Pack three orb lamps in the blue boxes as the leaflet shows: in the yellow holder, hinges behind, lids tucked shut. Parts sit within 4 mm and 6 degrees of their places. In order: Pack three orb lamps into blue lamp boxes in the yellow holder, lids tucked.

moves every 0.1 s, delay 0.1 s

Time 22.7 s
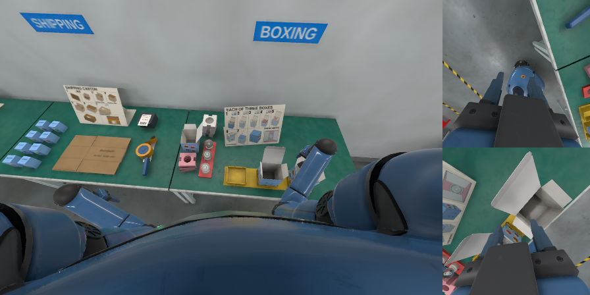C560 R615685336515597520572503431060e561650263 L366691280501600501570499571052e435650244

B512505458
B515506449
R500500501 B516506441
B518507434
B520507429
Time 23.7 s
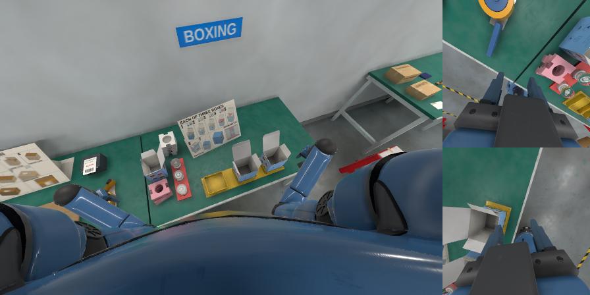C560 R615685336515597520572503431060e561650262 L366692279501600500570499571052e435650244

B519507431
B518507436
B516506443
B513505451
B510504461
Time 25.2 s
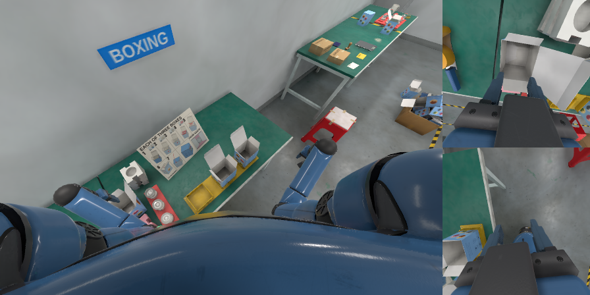C560 R615685336515597520572503431060e561650262 L366691279501600501570499571052e435650244

L499507504499498501500
L499506504499498501500
hold
hold
L500500500
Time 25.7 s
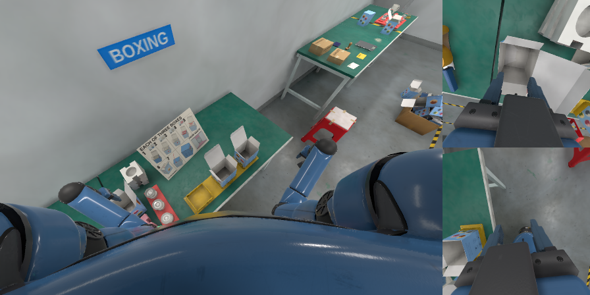C560 R615685336515597520572503431060e561650262 L366695281500600500568500573052e435650244

hold
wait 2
L500508500
L501518500501500500500
L501530500
L500538500
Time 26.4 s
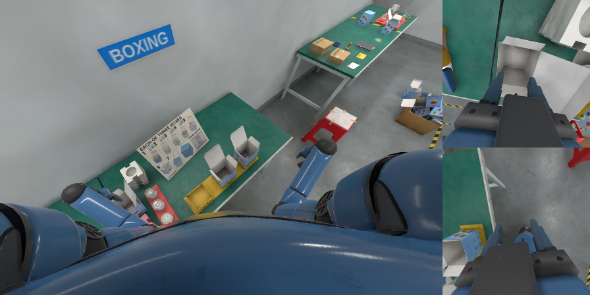C560 R615685336515597520572503431060e561650262 L366699281500600500568500573052e436650244

L500537500
L500532500
L500525500
L499517500500500500523
L499509500
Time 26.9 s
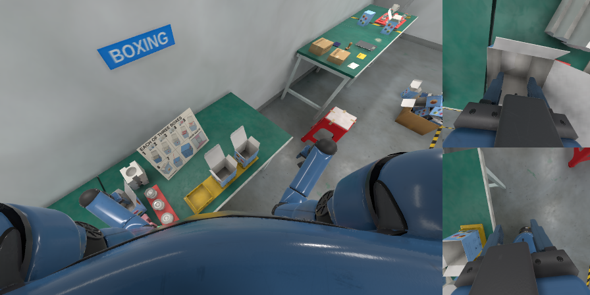C560 R615685336515597520572503431060e561650262 L366717281500600500568499573052e436650244

L500503500
hold
hold
hold
hold
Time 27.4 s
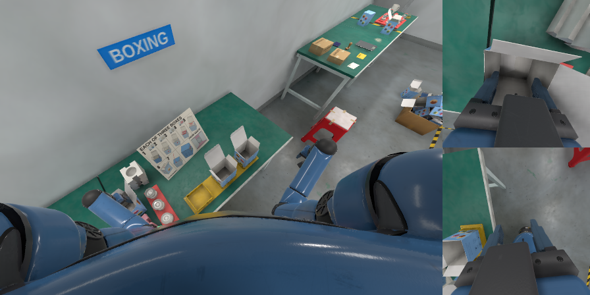C560 R615685336515597520572503431060e561650262 L366720281500600500568499573072e435650244

hold
L500494500500500500507
L500488500
L501480500500499501500
L502473501500498501500
L504468502501496502500
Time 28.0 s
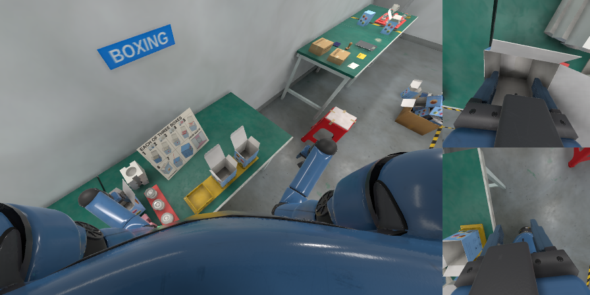C560 R615685336515597520572503431060e561650262 L366713281500600500567500574074e437650243

L506469502501494503500
L505477502501494502500
L503485501501496501500
L501493500
hold
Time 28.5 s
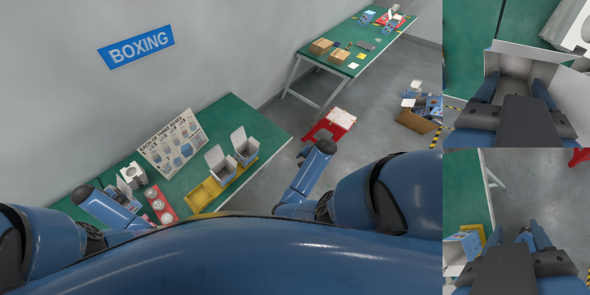C560 R615685336515597520572503431060e561650262 L368700282496600502561501580074e440651242

L500500500
hold
L501499500
L503493501500497501500
L508485502500494502500
L519475504501489502500
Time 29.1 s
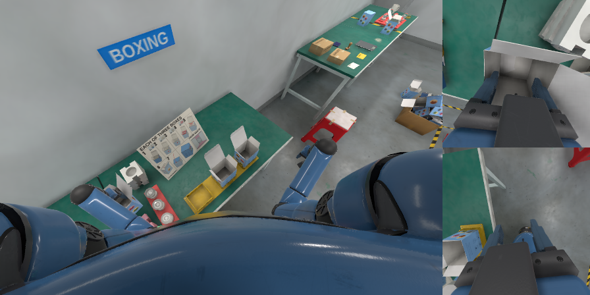C560 R615685336515597520572503431060e561650262 L369699282495600502559501581074e440651241

L531469507501483502500
L544475511501480501500
L553485515501478499500
L557494516500478498500
L558499517500479498500
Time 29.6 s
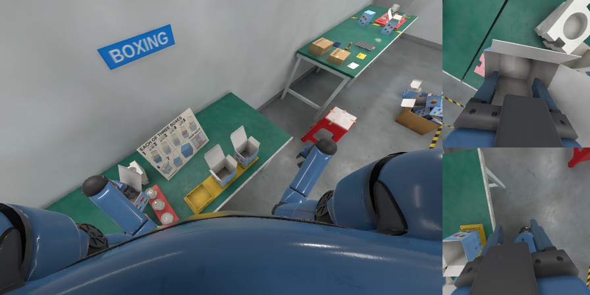C560 R615685336515597520572503431060e561650262 L385687287492600501535502594074e449651235

L557502517501480499500
L558504516502480499500
L559506514502479498500
L559508512503479498500
L558513510503479498500
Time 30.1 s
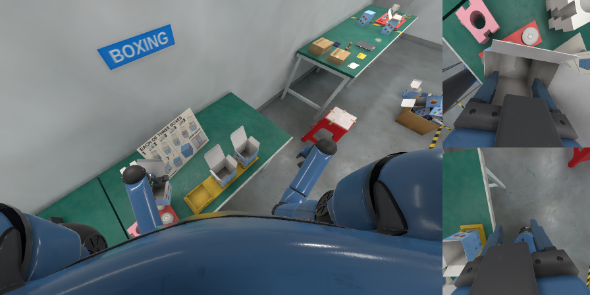C560 R615685336515597520572503431060e561650262 L420688296493600500491500600074e451650224

L557517508502478497500
L557521505502478496500
L556524502501478496500
L553525500500479496500
L547523499500481496500
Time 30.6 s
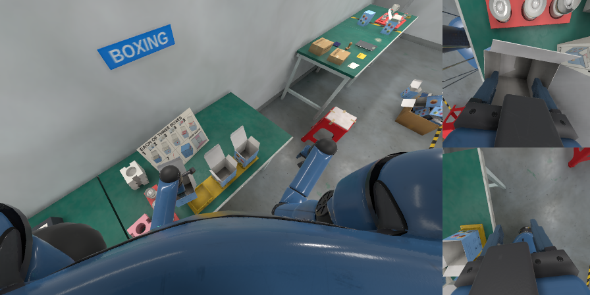C560 R615685336515597520572503431060e561650262 L451697299496600501452498588074e443649220

L535517499500486497500
L522511500500491498500
L511505500
hold
hold
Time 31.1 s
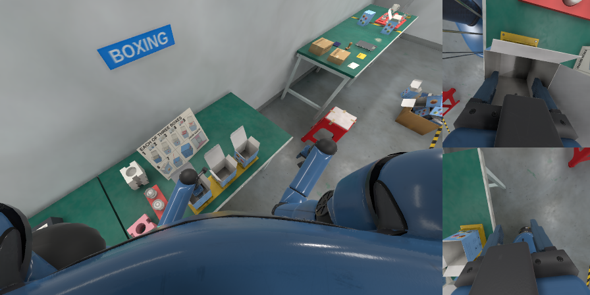C560 R615685336515597520572503431060e561650262 L467705299499600500433500574074e440650224

hold
hold
L500506500
L500511500
L500514499
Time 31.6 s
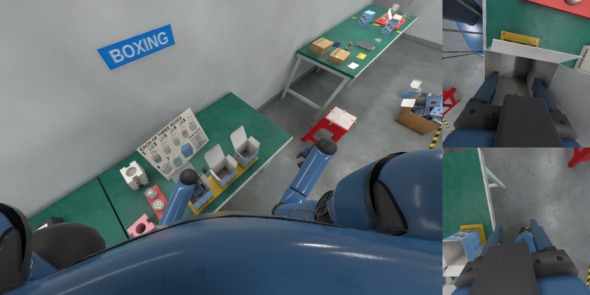C560 R615685336515597520572503431060e561650262 L467706299500600500433500574074e440650224

L500515500
L500516500
L500516500
L500514499
L500511499500500500490
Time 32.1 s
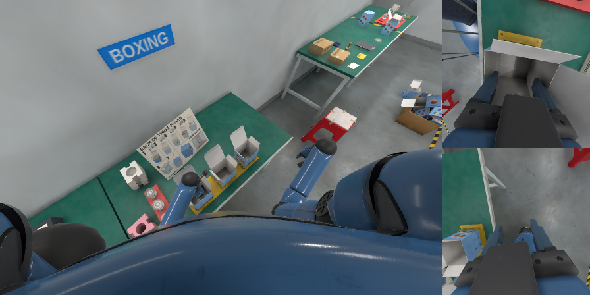C560 R615685336515597520572503431060e561650262 L467715299500600500433500574074e441650224

L500506500500500500490
L500502500500500499490
L500502500500500499490
hold
hold
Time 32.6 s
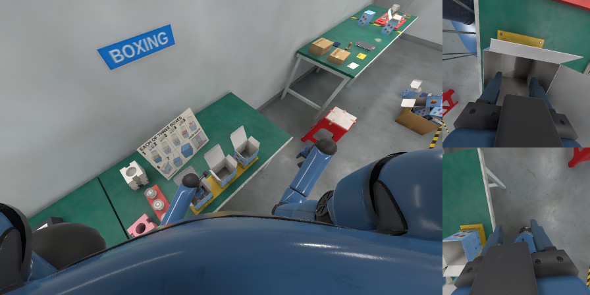C560 R615685336515597520572503431060e561650263 L467718299500600500433500574059e440650224

hold
hold
hold
L500491500
L500481500500501500464
L498467498500503500500
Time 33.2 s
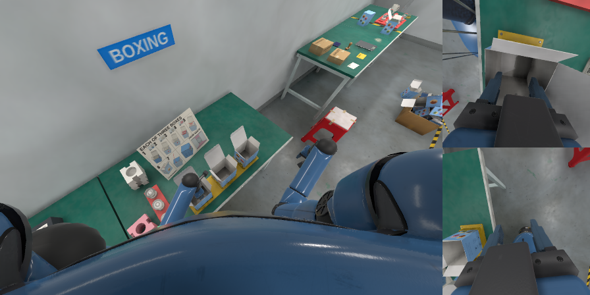C560 R615685336515597520572503431060e561650262 L467716299500600501433500575060e440650224

L493455495500506500500
L480455488499517500500
L466462481499529501500
L459471478499535501500
L457479480499536501500
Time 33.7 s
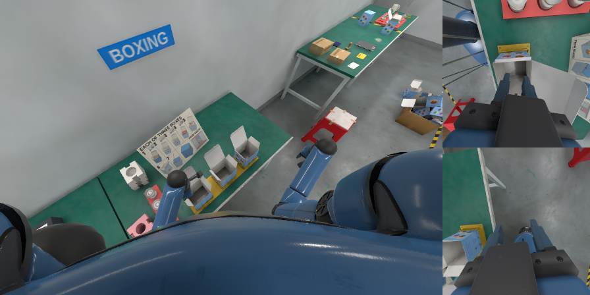C560 R615685336515597520572503431060e561650262 L456694293500600501461500592023e440648217

L456486487498536501500
L456493495498535501500
L456497502499535501500
L455500511499537501500
L453503520499539501500
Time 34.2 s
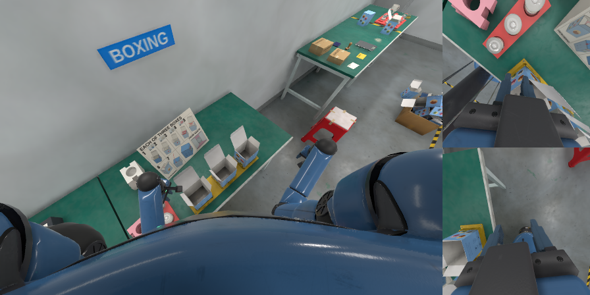C560 R615685336515597520572503431060e561650262 L433689290500600499527501596024e451647213

L451506525500541500500
L449508529500544500500
L448509531500546500500
L448509532500546500500
L448508532501547500500
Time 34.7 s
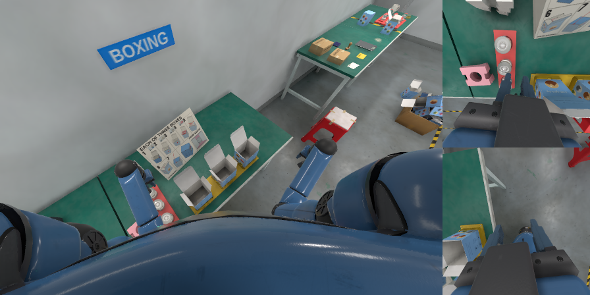C560 R615685336515597520572503431060e561650262 L406692304500600499589500546024e447651236

L448508532501547501500
L448508532501547501500
L448508532501547500500
L451508530501544500500
L456507527501540501500
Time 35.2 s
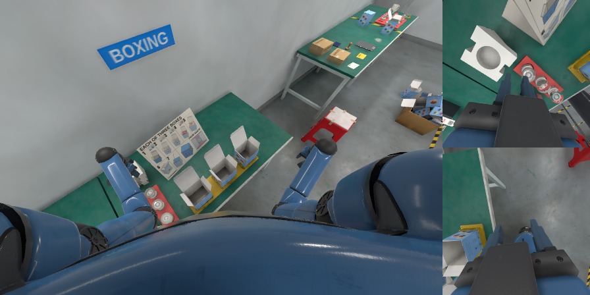C560 R615685336515597520572503431060e561650262 L378697322501600500592499460024e430647258

L466505520501531501500
L478503513500520501500
L488501507500511501500
hold
hold
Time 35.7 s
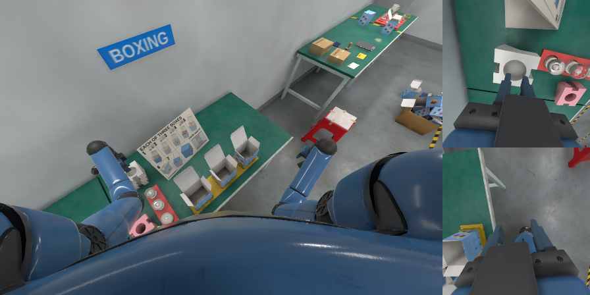C560 R615685336515597520572503431060e561650262 L365699330501600500567499426024e418640270

hold
hold
L499506500
L498512500
L498520500
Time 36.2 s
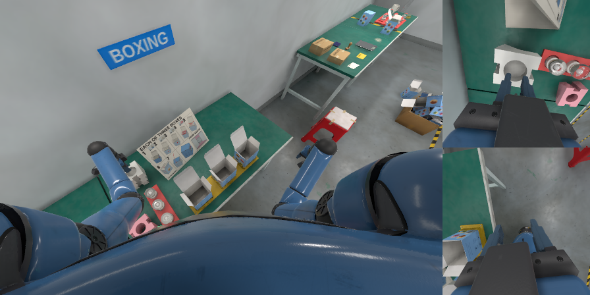C560 R615685336515597520572503431060e561650262 L365701330501600500567500426024e417640270

L498527500
L499526500
L500522500501500501500
L500517500
L500511500500500500517
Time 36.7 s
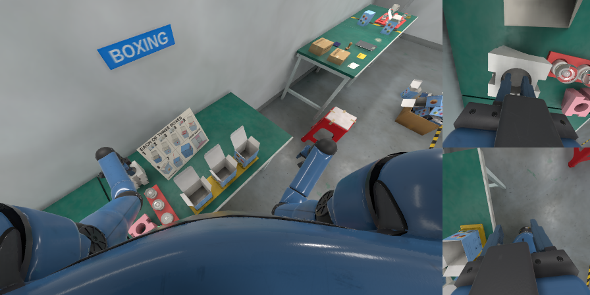C560 R615685336515597520572503431060e561650262 L364714330500600500567500426024e416639271

L500505500
L500502500
L500501500
hold
hold
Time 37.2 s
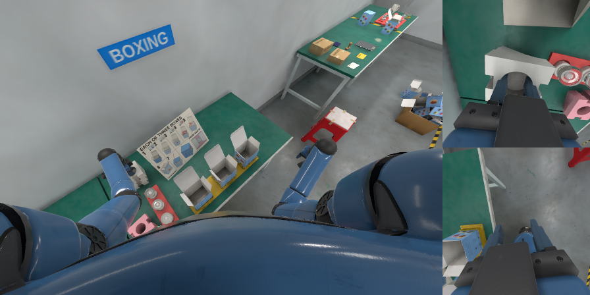C560 R615685336515597520572503431060e561650262 L364716330500600500567500426038e415639272

hold
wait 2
L501492499500500500506
L502482499
L508472496501497500500
L515468493502493500500
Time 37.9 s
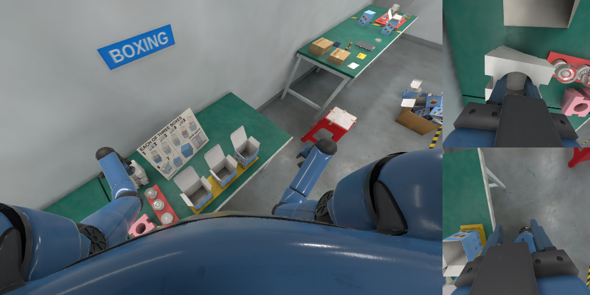C560 R615685336515597520572503431060e561650262 L365711330500600501568500426039e417640271

L517474492502493500500
L513484494502494500500
L507493497
hold
hold
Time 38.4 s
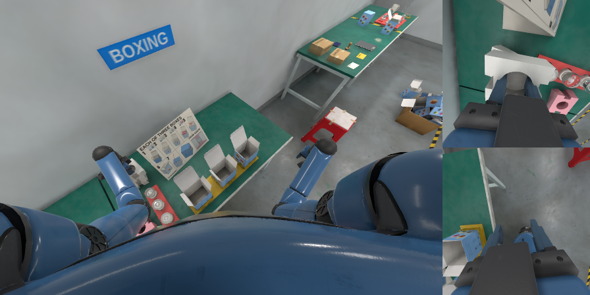C560 R615685336515597520572503431060e560650263 L371701327499600504574503433039e423644264

hold
hold
hold
L505495497501498500500
L512490494501495500500
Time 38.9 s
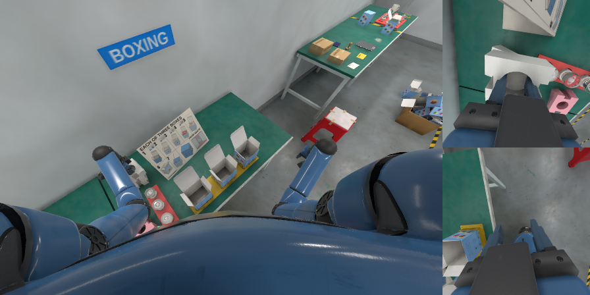C560 R615685336515597520572503431060e561650262 L371701327500600504575503434039e423644264

L523484490503490500500
L532477486504485499500
L540473482505483498500
L543472481506482498500
L544473480506481498500
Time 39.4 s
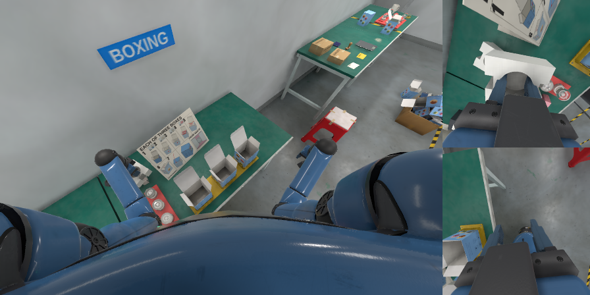C560 R615685336515597520572503431060e561650262 L387690320499599511589506454039e434649253

L545473480506480497500
L545473480505480496500
L545474480505481496500
L546477480505481495500
L548480480504480493500
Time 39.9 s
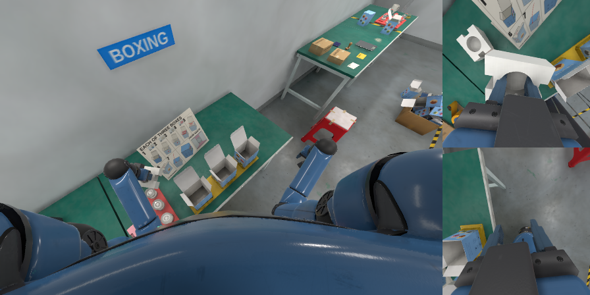C560 R615685336515597520572503431060e561650262 L412675309498598521599505490039e448651235

L550487478502480491500
L551495476499481488500
L551505473495481487500
L549513473491481487500
L549520481489482491500
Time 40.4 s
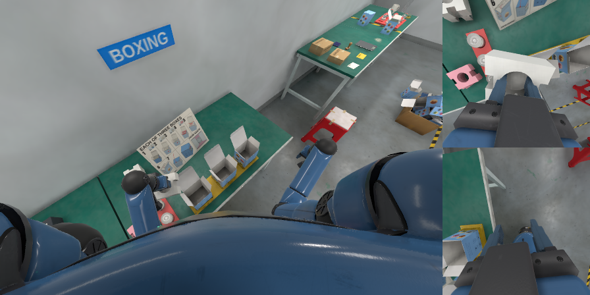C560 R615685336515597520572503431060e561650262 L439672295507598520595487528039e452648215

L548526492487482496500
L544531504488482500500
L539535513490484502500
L531538516494487504500
L522538514497489505500
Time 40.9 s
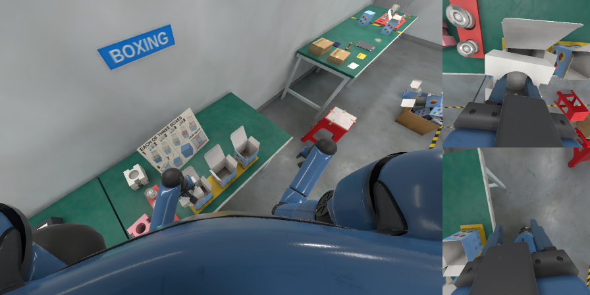C560 R615684336515597520572503431060e561650263 L461686294507600503582493557039e441648217

L513530510498493504500
L506520505499496502500
L502510502
hold
hold
